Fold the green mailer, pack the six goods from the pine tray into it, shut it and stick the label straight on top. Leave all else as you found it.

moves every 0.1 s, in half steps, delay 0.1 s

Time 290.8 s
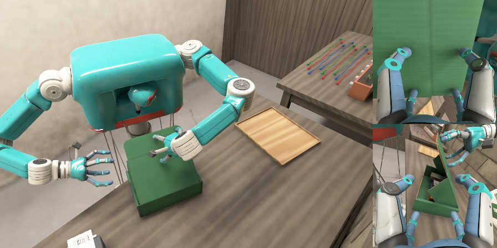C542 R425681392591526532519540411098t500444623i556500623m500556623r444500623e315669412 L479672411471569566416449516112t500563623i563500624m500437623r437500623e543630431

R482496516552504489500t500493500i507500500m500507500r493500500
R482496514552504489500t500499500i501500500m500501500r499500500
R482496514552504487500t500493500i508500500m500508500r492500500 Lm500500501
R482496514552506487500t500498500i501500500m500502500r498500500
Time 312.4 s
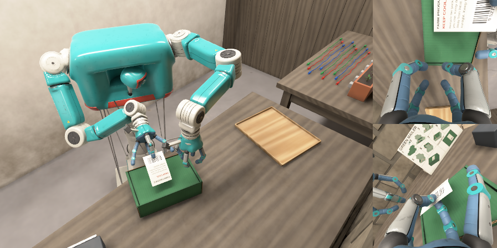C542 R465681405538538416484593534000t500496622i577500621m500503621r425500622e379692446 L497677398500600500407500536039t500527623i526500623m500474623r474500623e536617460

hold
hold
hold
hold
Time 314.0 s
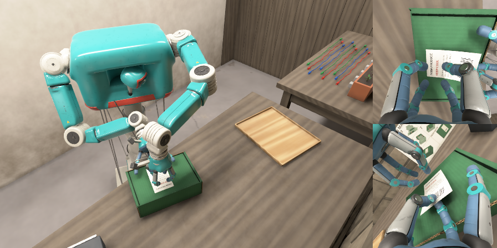C542 R465698407538537415485593534000t500496622i577500621m500503621r425500622e374697451 L470693390500600500407500536039t500527623i526500623m500474623r474500623e512627449

L498538508
L498526504
L500520502
Rt500515490m500480486 L500518500
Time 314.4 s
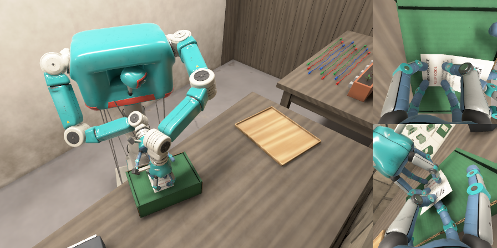C542 R465698407538537415485593534000t500496622i577500621m500503621r425500622e374697451 L470701391499600500407499536039t500526623i526500623m500474623r474500623e512631450

R500494502t500505497m500493496 L502516502500500498500
R500492502t500499500m500501500 Lt500501501r498500501
R500490502t500498500m500502500
R500490502t500501499m500499499 Lm500499501r497500502
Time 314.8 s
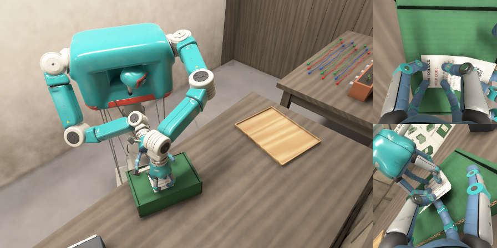C542 R465698407538538415484593534000t500494622i577500621m500505622r425500622e374697451 L470702391500600500407500536038t500526622i526500623m500474623r475500622e511632449

R500492502t500499499m500498498 Lt500502501
R500492502t500497500m500499498
R500492502t500490501i509500495m500507498r491500495 Lr496500502
R498492506t500495501i511500494m500503497r489500494 Lt500502502
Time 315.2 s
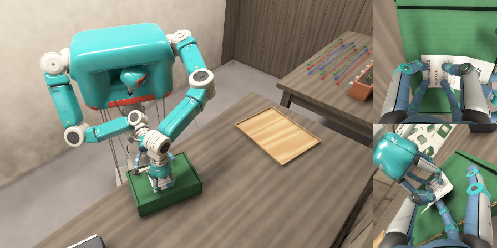C542 R465697407538537415485593534005t500492622i577500621m500511624r424500622e374697451 L470702391500600500407500536038t500526623i526500623m500474623r475500622e511632449

R486488520t500490501i511500493m500509497r488500493 Li501500501m500498501r495500502
R468484530i508500494m500506497r490500493
R438472511i506500495r491500494e450506497 Lt500502501r495500502
R414462485i507500494m500499497r493500495e428500481 L502512502i501500500
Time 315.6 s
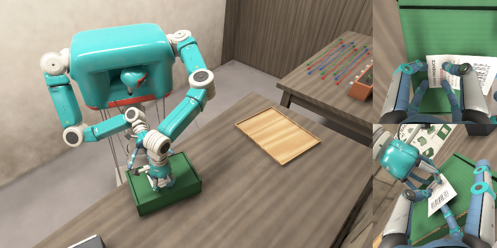C542 R460694411538537415485593534029t500482623i589500614m500524623r411500614e372698452 L469702391500600500407500536039t500527624i526500623m500474623r473500623e511632449

R402456471i506500495m500497497r495500496e418496479 Lm500498501
R400456467m500494497r497500497e416492481 Lr498500501
R400454467m500492498e416486481 Lr499500501
R410458469m500496501e420484483 L504510502t500499499r500500501
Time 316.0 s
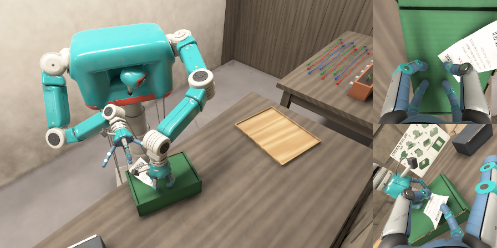C542 R439685404538537415485593534028t500481623i596500609m500523621r405500609e356697448 L469702391500600500407500536041t500528624i527500623m500473623r471500624e511632449

R446474479m500498502 L502494506
L500476512
R500496500m500500501 L492466526r501500500
L479470544m500501500r502500499
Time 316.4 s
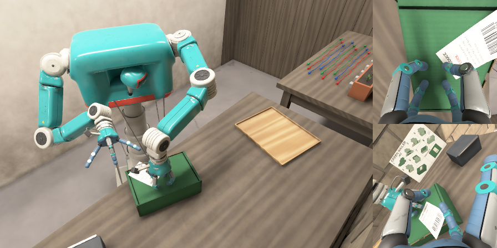C542 R430681400538538415485593534026t500481623i596500609m500520623r404500608e345694446 L469699393500600500407500536041t500527623i527500623m500472624r471500625e512631450

L475476552
L477484550
L486500534
L494516516
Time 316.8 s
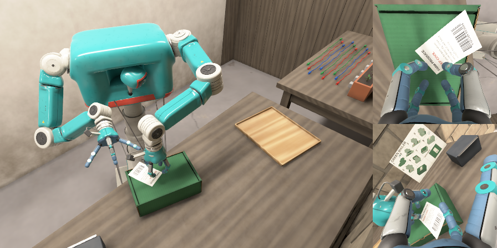C542 R430681401538538415485593534026t500481623i596500609m500520623r404500608e345694446 L465695403500600499407501536040t500527623i527500623m500473624r473500624e518627451

L498526506
L498526502
L498524500
L500522500
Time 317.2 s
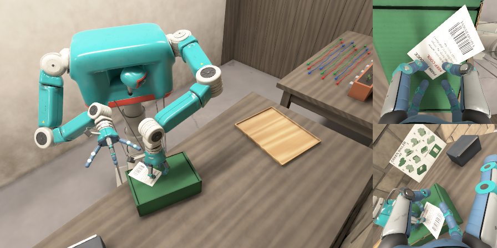C542 R430681400538538415485593534026t500481623i596500609m500520623r404500608e345694446 L464701404500600500407500536040t500527623i527500623m500473624r473500624e518629451

L502514502
hold
hold
Lr501500500
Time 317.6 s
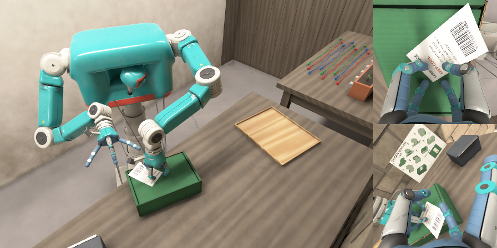C542 R429681401538537415485593534026t500481623i596500609m500520623r404500608e345694446 L464702404500600499407501536040t500527623i526500623m500474623r473500623e517630451

Li500500501
R500500500
R500500498
Lm500499501
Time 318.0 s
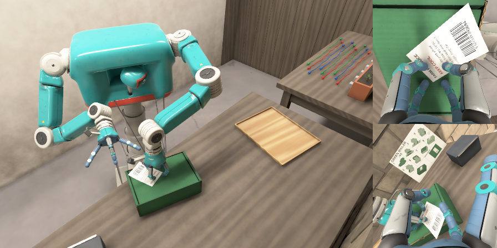C542 R429681401538537415485593534026t500481623i596500609m500520623r404500608e345694446 L464702404500600499407501536040t500527623i526500623m500474623r473500623e517630451

hold
hold
R502506514494480496500
R504516530486460492500t500499500
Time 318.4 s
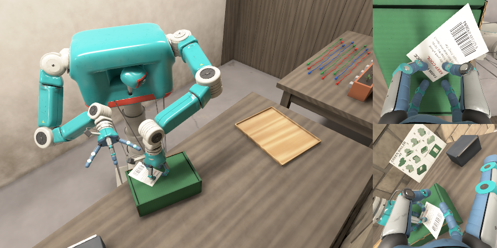C542 R430681401539537416485593533026t500481623i596500609m500520623r404500608e345694446 L464702404500600499407501536039t500527623i526500623m500474623r473500623e518630451

R504520540484454490500 Lm500498501
R506520540484452490500
R508520538486452490500 Lr502500500
R506520536486454490500t500499500m500501500e430456495
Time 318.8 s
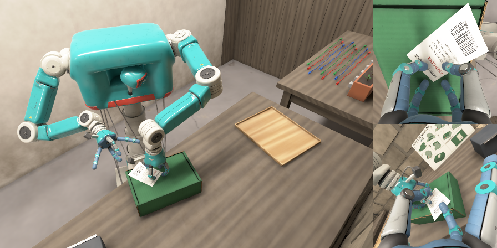C542 R431686409568524431483597516027t500480623i596500609m500520623r404500608e326691450 L464702404500600499407501536039t500527623i526500623m500474623r473500623e518630451

R508522534484454490500e444452485 Li501500501
R512530532486454490500e462462488
R520540522488462492500e490492500
R526550512492470494500
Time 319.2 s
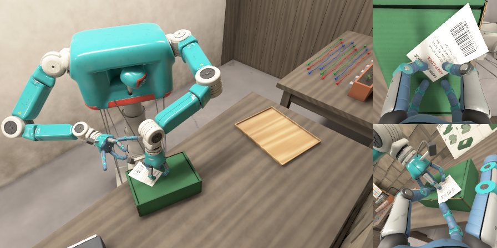C542 R434692417589512456487599501029t500479623i596500609m500521623r404500608e315682449 L464702404500600499407501536039t500527623i526500623m500474623r474500623e518630451

R530552502496484498500
R528548494 Lm500497501r501500499
R518530494
hold
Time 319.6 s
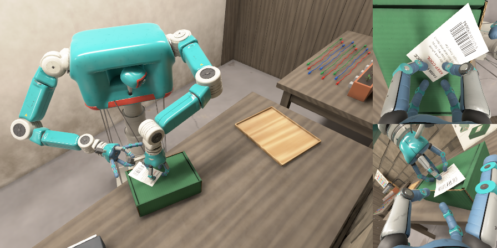C542 R440703417593509464489599497029t500479623i596500609m500521623r404500608e319688453 L464702404500600499407501536040t500527623i526500623m500474623r475500623e518630451

R500500498500500500500 Lr499500500
Li501500502
Lr499500501
R502496500
R512498494
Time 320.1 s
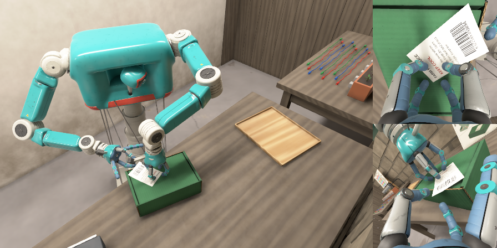C542 R440703417593509464489599496029t500479623i596500609m500521623r404500608e320689453 L464702403500600498407501536040t500527623i526500623m500474623r474500623e518630451

R524500488
R528500486 Li502500501
R526500488
R516500494 Li503500501
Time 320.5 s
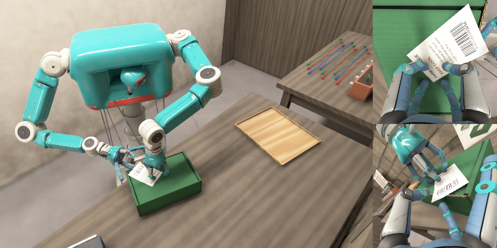C542 R445704415593509464489599496029t500479623i596500609m500521623r404500608e324690451 L464702403500600498407501536040t500527623i526500623m500474623r474500623e518630451

Lr499500500
hold
Rt500504500m500497500 Lm500497502
Rm500496500 Li503500502
Rt500505500m500496500
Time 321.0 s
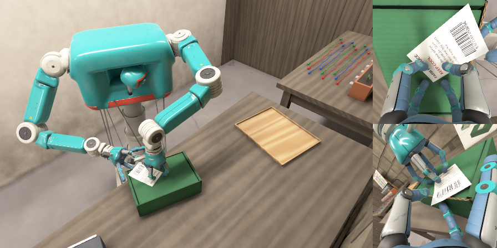C542 R446704414593509464489599496028t500479623i596500609m500521623r404500608e326690449 L464702403500600498407501536040t500527623i526500623m500474623r474500623e518630451

Rt500505500m500496500 Lm500496502
Rt500504500m500496500 Li504500501
Rt500505500m500495500
Rt500505500m500498500
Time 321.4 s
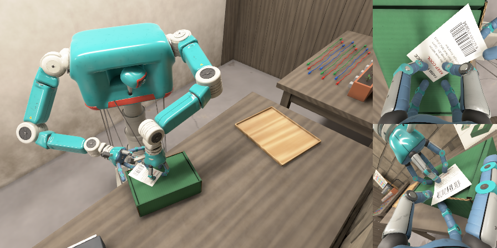C542 R446704414593509464489599496017t500486623i596500609m500516623r404500608e326690449 L464702403500600498407501536040t500527623i526500623m500474623r473500623e518630451

Rt500505500m500501500
Rt500505500
Rt500505500
Rt500505500
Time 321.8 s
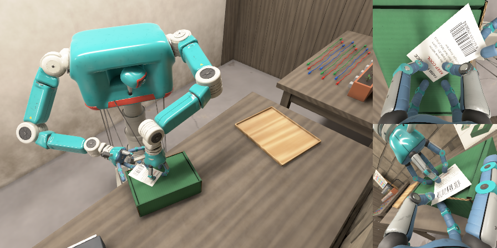C542 R446704414593509464489599496010t500491623i596500609m500515623r404500608e326690449 L464702403500600498407501536040t500527623i526500623m500474623r473500623e518630451

Rt500502500m500499500
Rt500506496i498500501m500489495r501500501 Li505500502
Rt500515489i495500504m500476486r503500503
Rt500522482i495500504m500467475r505500504 Lm500495501
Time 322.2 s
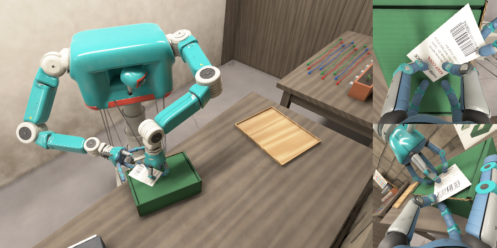C542 R446704414593509464489599496006t500496623i596500609m500515623r404500608e326690449 L464702403501600498407501536040t500527623i526500623m500474623r473500623e518630451

Rt500521483i495500504m500471476r505500504
Rt500518485i495500504m500475480r505500504
Rt500513491i495500504m500483489r505500504
Rt500507495i494500504m500490494r506500504
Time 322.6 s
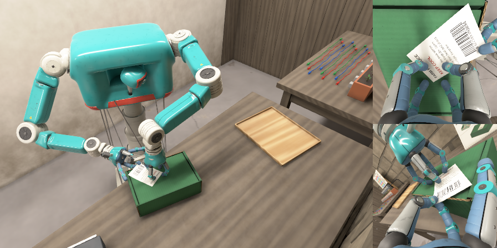C542 R447704414593509464489599496000t500499620i591500613m500507619r408500612e326690449 L464702403500600498407501536040t500527623i526500623m500474623r473500623e518630451

Ri494500504r506500504 Li506500502r501500500
Ri494500503r506500504 Lm500495502
Ri494500503r506500503
Ri494500503r506500503
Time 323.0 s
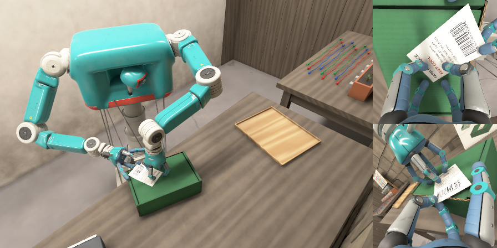C542 R447704414593509464489599496000t500498621i583500618m500507620r415500617e326690449 L464702403500600498407501536040t500527623i526500623m500474623r473500623e518630451

Ri495500503r506500503
hold
Ri497500501r504500502
Lr499500500
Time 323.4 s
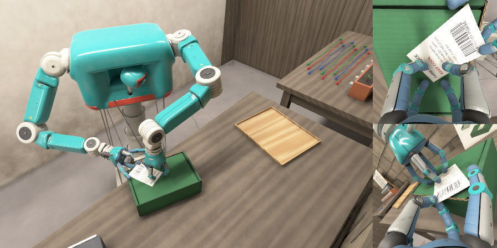C542 R446704414593509464489599496000t500498621i578500621m500507620r421500620e326690449 L464702403500600498407501536040t500527623i526500623m500474623r474500623e518630451

Li507500502
hold
L500508502
L500490502
L506472504
R500498500 L530468508502498502500i501500500m500499500
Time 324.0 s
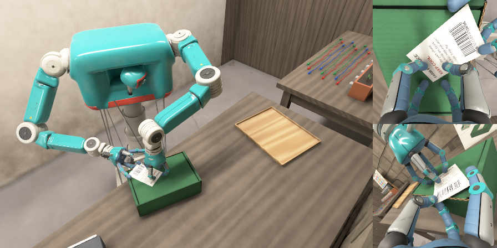C542 R447704414593509464489599496000t500498621i575500622m500507620r424500622e326690449 L464702404500600499407501536042t500527623i529500624m500471624r473500623e518630451

L558478517i496500499m500503499
Rt500510493m500488492 L574492521i495500498e558484525
Rt500509494m500489494 L576498519i496500499m500503499
L560506515
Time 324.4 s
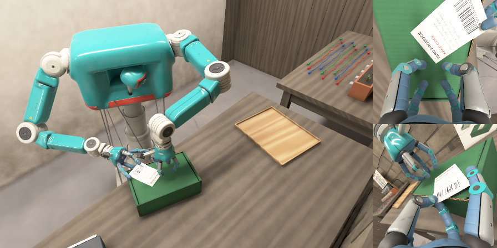C542 R447704414593509464489599496000t500498621i575500622m500507620r424500622e326690449 L475697406500600500406500535042t500527623i529500624m500471624r473500623e527626455

L540518512
L520526506
L506526502500500498500
L500516500
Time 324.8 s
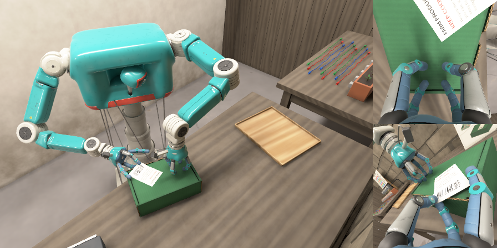C542 R447704414593509464489599496000t500498621i575500622m500507620r424500622e326690450 L485701408499600500406499535041t500527623i527500623m500473623r473500623e534627459

hold
hold
R504486500504500504500t500508495m500490494 Lr501500500
R504476498506500510500t500507496m500491495
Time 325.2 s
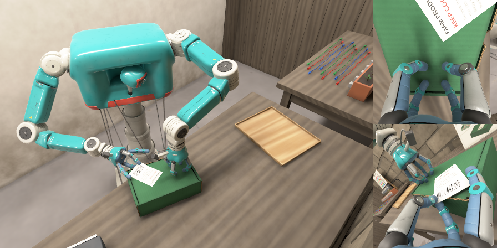C542 R446704414593509464489599496000t500498621i575500622m500508620r424500622e326690450 L485702408500600499406501535040t500527623i526500623m500474623r473500623e534628459

R504474498508500514500m500492495
R504476500508502514500m500493496e505438428
R506474498508502514500t500507496e511436430 Li501500501m500499501
R508472498510500514500t500506496e517430432
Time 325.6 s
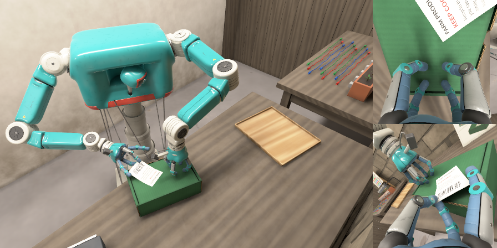C542 R447699414592519464481598502000t500498621i575500622m500508620r424500622e326678435 L485702408501600499406501535040t500527623i526500623m500474623r473500623e534628459

R510472500510498516500e527412428
R510474502510498516500t500507495m500491495e537392422 Lm500499502
R512472506510498516500t500509494m500488493e555370423 Li502500501r501500501
R508472502510500514500t500511492m500484490e565352431
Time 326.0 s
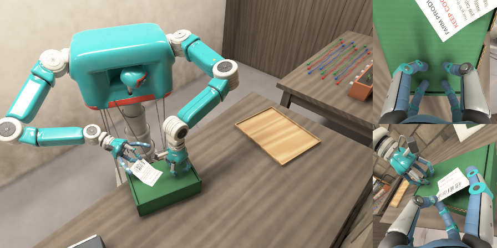C542 R449694413589531466470595508000t500499621i575500622m500508621r424500622e332660420 L485702408501600499406501535039t500527623i526500623m500474623r473500623e534628459

R500480496506502510500t500513491m500482488e544396461
Rt500514490m500479485e516458488 Li503500501m500497502
Rt500510493i500500501m500487492 L500510504m500496502
Rt500505497i499500501m500494497r501500501
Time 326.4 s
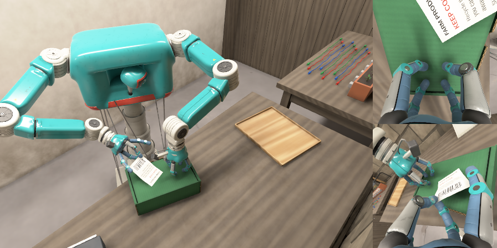C542 R450691413586539467463592512000t500499621i575500622m500507620r424500622e341639410 L484702408501600499406501535038t500527623i526500623m500476623r474500623e534628459

Lm500495502
Ri499500500
Rm500493496 Li503500501r499500500
R502496502 Lm500494502
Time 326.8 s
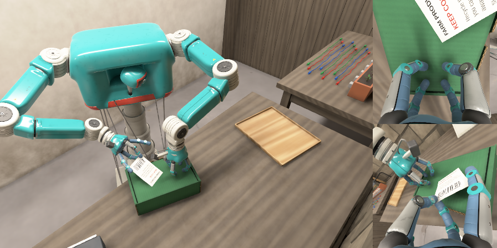C542 R450691413586539467463592512000t500498621i575500622m500508621r425500622e341639410 L484702408501600499406501535038t500527623i526500623m500476623r474500624e534628459

hold
Lm500493502r499500500
hold
Lm500492502
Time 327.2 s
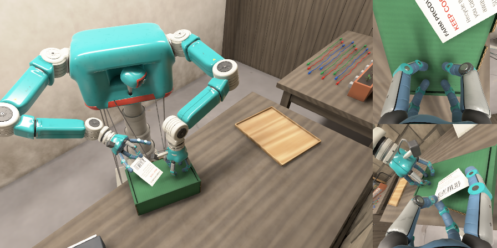C542 R450691413586539467463592512000t500498621i574500622m500508621r425500623e341638410 L484702408501600499406501535038t500527623i526500623m500475623r474500623e534628459

R502494500498502494500 L502496504502502502500r499500500
R500486502492504482500t500504497i501500500m500495497r499500499 L504470504502504502500i504500501
R498480504488506472500 L514438492500504500500i501500500m500493501
R496478506488508468500t500503498m500496498 L528414474500504500500i499500499m500502499
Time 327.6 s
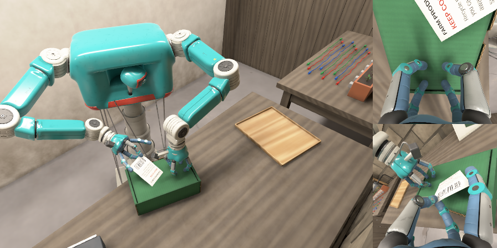C542 R450690413588533465468594510000t500498621i575500622m500508621r425500623e339643411 L485700408500600500407500536044t500527623i528500624m500470625r473500623e535626459

R498478506488508468500t500504498m500495498 L542408460i498500499m500505498
R502478504488508470500t500503498m500496498e490562526 L551410455m500505499r501500500
R510480502490514476500e510554520 L542426462i499500500
R524486500494522486500e542546508 L520460482
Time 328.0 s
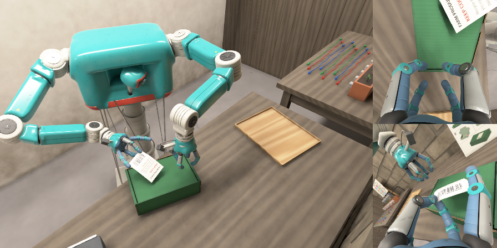C542 R450685414590509458492600503000t500498621i576500622m500508621r424500622e335657417 L494682400500600500408500538041t500527623i527500623m500472623r473500623e535618460

R536490498498530496500i501500499r499500500
R542492498502534500500
R542492498504534502500
R542494498502534502500
